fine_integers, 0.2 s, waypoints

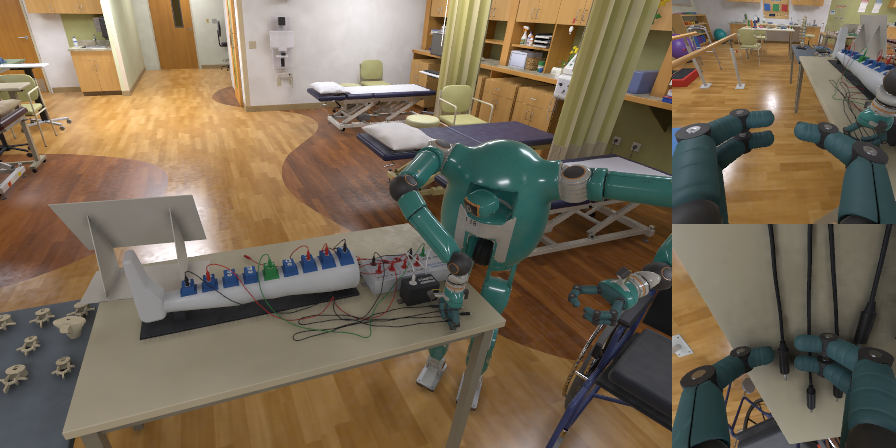R 453 -3 -1, -1 2 -100, -82 -57 0, 18, tips 0 -18 129, 12 18 130, -12 17 130. L 524 310 254, 69 -67 -28, -70 -72 -1, 19, tips 0 19 130, 12 -17 130, -12 -17 130. Base. Camera 1488 156 912, -76 -44 -49, -51 86 2
45284,-287,-93,-27693,14592,200,1839,0,-1800,12935,1151,1766,13007,-1151,1731,13047,52382,30982,25365,20430,-8411,15446,1874,0,1869,12964,1152,-1726,13048,-1152,-1703,13048,0,0,0

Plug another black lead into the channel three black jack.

45219,-363,-212,-27713,14573,194,901,0,-1338,12918,1151,1260,13052,-1152,1110,13031,52436,30897,25239,20400,-8439,15442,1859,0,1956,13003,1151,-1772,13052,-1152,-1743,13063,-15,11,-1
